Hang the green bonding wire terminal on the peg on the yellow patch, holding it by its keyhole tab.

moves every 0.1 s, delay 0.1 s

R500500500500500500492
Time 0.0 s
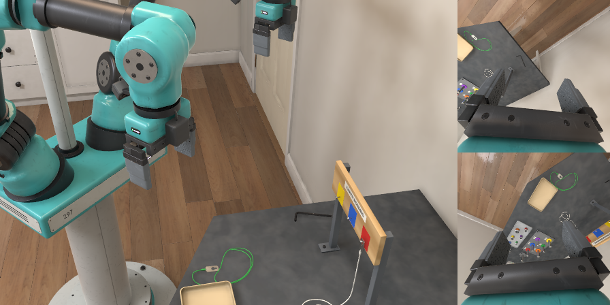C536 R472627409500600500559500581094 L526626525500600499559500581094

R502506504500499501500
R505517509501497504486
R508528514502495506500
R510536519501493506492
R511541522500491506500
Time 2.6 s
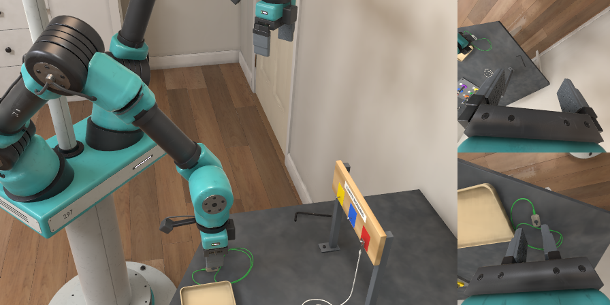C536 R489720444500600500483500599028 L526626525500600499559500581094

R497504500
R493509500500500501500
R489514500500500502500
R488516501500500503500
R490515501
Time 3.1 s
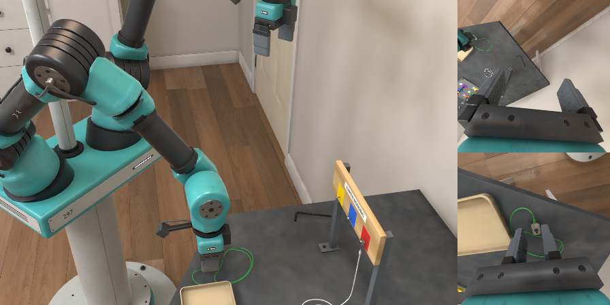C536 R485725444497600500483500599028 L526626525500600499559500581094

R494511500499500501500
R496509500
R499506500
R500503500
R500501500
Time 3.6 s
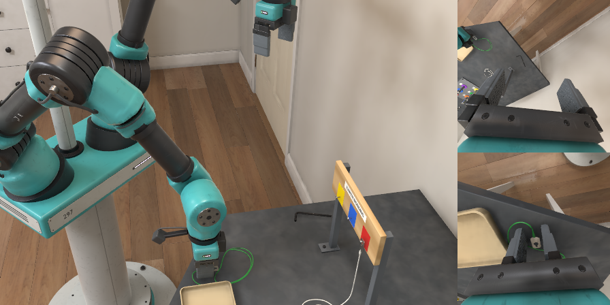C536 R483729444496600499483500599028 L526626525500600499559500581094

hold
R500500500500500500495
hold
R500500500500500500495
hold
R500500500500500500495
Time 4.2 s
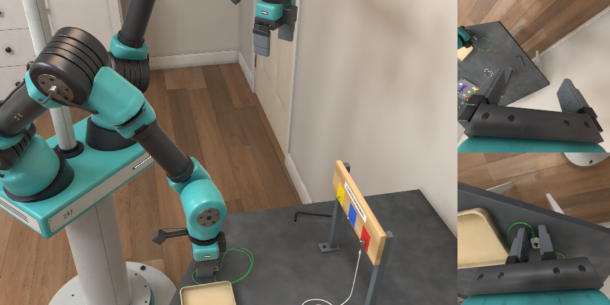C536 R483730444496600499483500599020 L526626525500600499559500581094

hold
R500500500500500500495
hold
R500500500500500500495
R500500500500500500504
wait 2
R501489500500500498500
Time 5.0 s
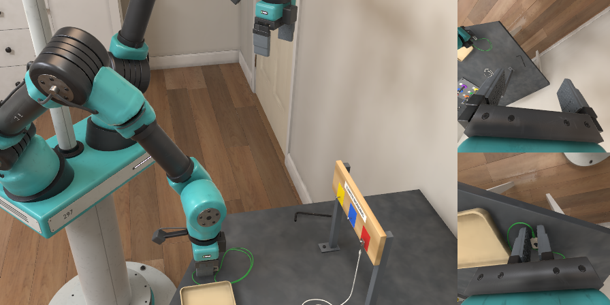C536 R483730444496600499483500599015 L526626525500600499559500581094

R504478501500499495500
R510472503501499490500
R516472504502500486500
R520475504504500483500
R521480503505500482500
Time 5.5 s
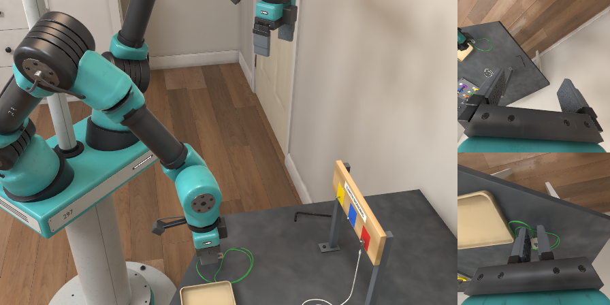C536 R487719445510599500482501598015 L526626525500600499559500581094

R522483503505501481500
R523484503505501481500
R524485502505500482500
R524485501505500483500
R526484502505500482500
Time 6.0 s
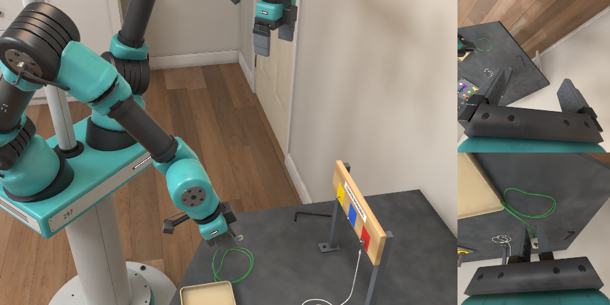C536 R499709447543590509483498599015 L526626525500600499559500581094

R527484502505500481500
R528484502504500481500
R528484502504500481500
R529484502504500481500
R528485501503501482500
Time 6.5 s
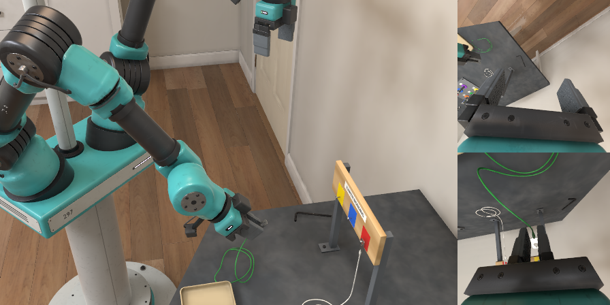C536 R514700448571569515482496598015 L526626525500600499559500581094

R528485501503501482500
R528485501503501481500
R527484500503501481500
R526485501503501481500
R525486501502501481500
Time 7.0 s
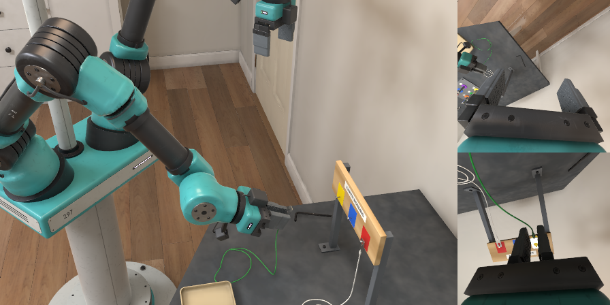C536 R530692448590540517483496598015 L526626525500600499559500581094

R525488502502501481500
R525488502502501481500
R526490502502501482500
R524493502501501487500
R521496502500501491500
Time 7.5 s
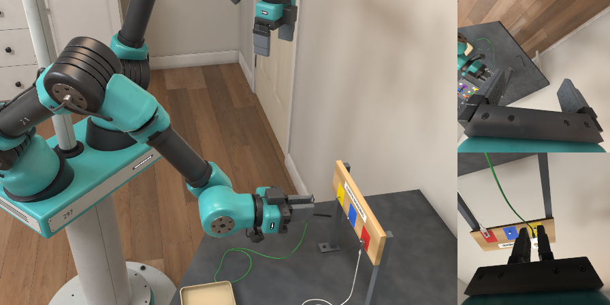C536 R545685449599504517484498599015 L526626525501600499559500581094

R512498502
R505500501500500498500
hold
hold
hold
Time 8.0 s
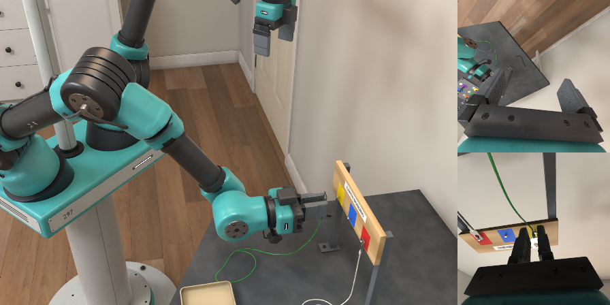C536 R550684450599497516484500599015 L526626525500600499559500581094

R505502501
R510504502
R512504503
R511501502499501499500
R507501501
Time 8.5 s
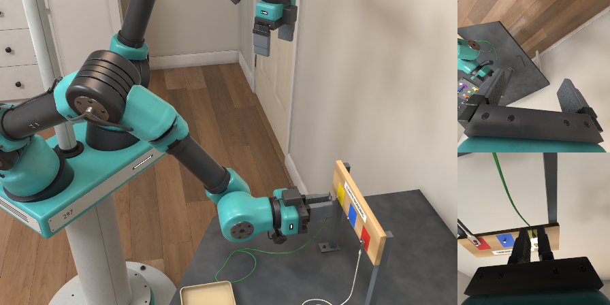C536 R554685451599497516484500599015 L526626525500600499559500581094

hold
hold
hold
hold
R501501500501500501500
R502501500
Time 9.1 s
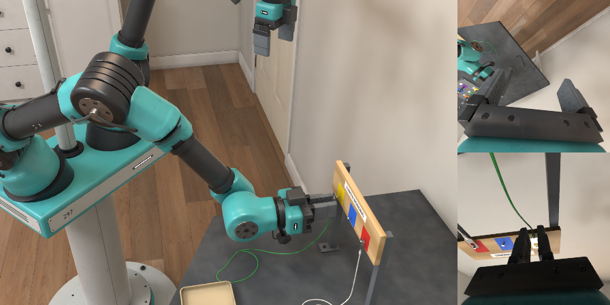C536 R555685451599497515485500599015 L526626525500600499559500581094

R503500500
R503500500
R503500500
R503500500
R503500501
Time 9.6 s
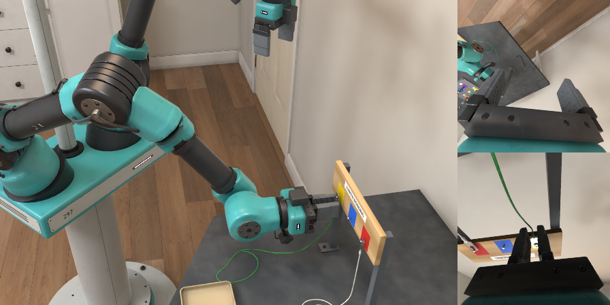C536 R556685451599497515485500599015 L526626525500600499559500581094

hold
R501502500
R500504500
R500505500
R500504500
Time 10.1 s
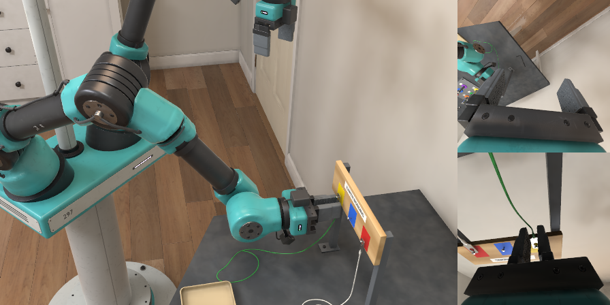C536 R557687451599497515485500599015 L526626525500600499559500581094

hold
hold
hold
R500500500500500500519
hold
hold
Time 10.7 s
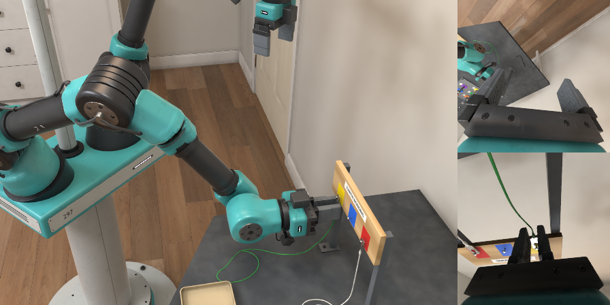C536 R557687451599497515485500599019 L526626525500600499559500581094

hold
hold
hold
R496500499
R490500498
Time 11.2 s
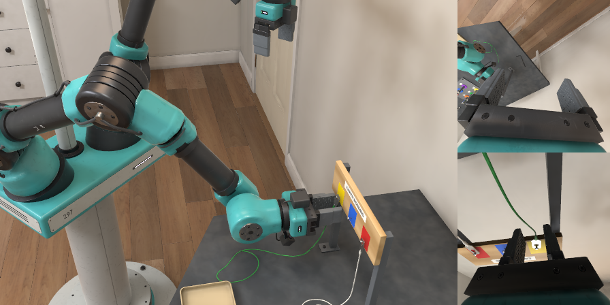C536 R557687451599497515485500599034 L526626525500600499559500581094

R483499496
R476497496
R470493495
R465490494
R465487493
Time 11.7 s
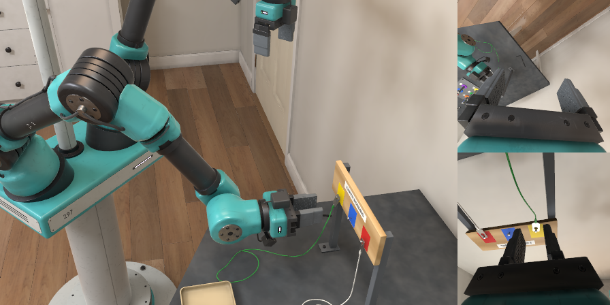C536 R545685449599497515485500599034 L526626525500600499559500581094

R469486494
R475488496
R481490496
R489494498
hold
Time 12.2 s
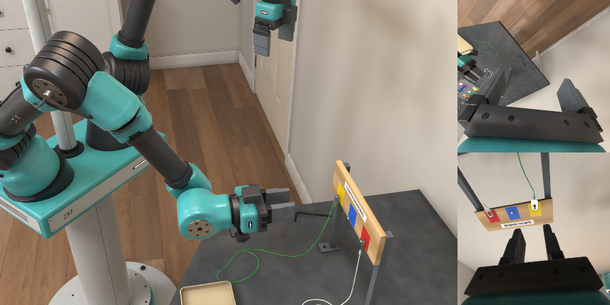C536 R530679446599497515485500599034 L526626525500600499559500581094

hold
hold
hold
hold
hold
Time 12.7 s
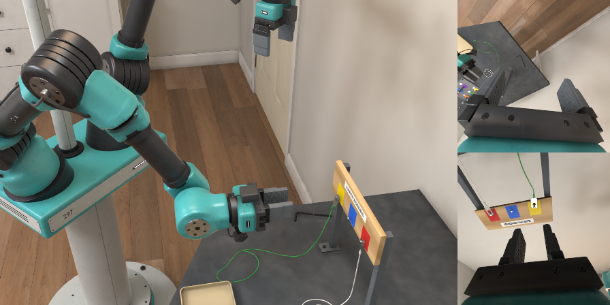C536 R530679446599497515485500599034 L526626525500600499559500581094

hold
hold
hold
hold
hold
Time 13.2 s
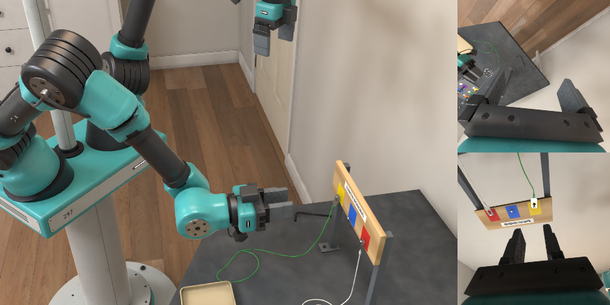C536 R530679446599497515485500599034 L526626525500600499559500581094

done
